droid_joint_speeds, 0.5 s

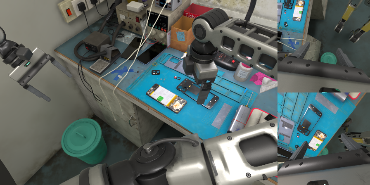R joints 49 118 -47 120 109 -86 -61, 249 -470 911, 0 0 -100, -94 35 0, 110. L joints 98 5 -86 61 123 -89 78, 451 -77 944, -32 -38 -87, -38 89 -25, 90. Torso joints 285. Camera -8 -188 1353, 58 -20 -79, -44 -89 -9

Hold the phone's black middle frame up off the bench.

[0.08, 0.01, -0.27, -0.10, -0.10, 0.13, -0.88, 0.00, -0.28, 0.14, 0.07, 0.05, 0.26, 0.30, 0.18, 0.18, -0.003]
